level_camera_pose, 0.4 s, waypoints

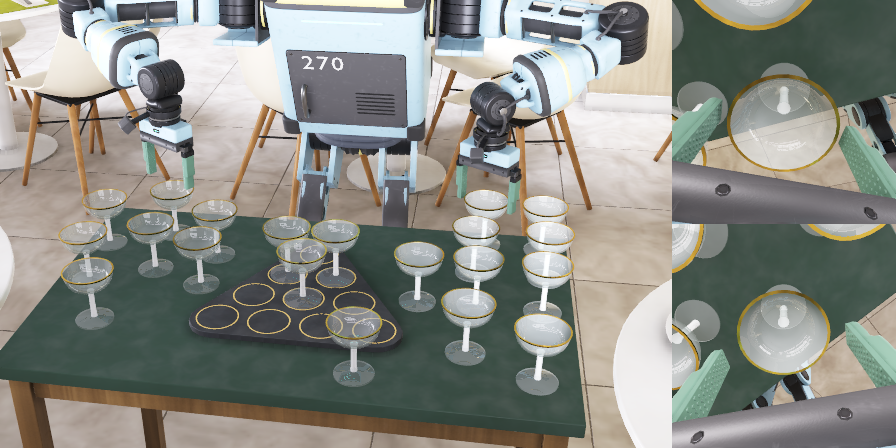R -352 821 1738, -1 100 0, -77 -1 64, 106. L 301 854 1682, 1 100 0, -77 0 63, 106. Base. Camera 960, 0 48 88, 100 1 0
R412705685499600500423499564106 L575713670501600500423500563106 B500500500

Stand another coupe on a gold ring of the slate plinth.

L575716670501600500423500563107
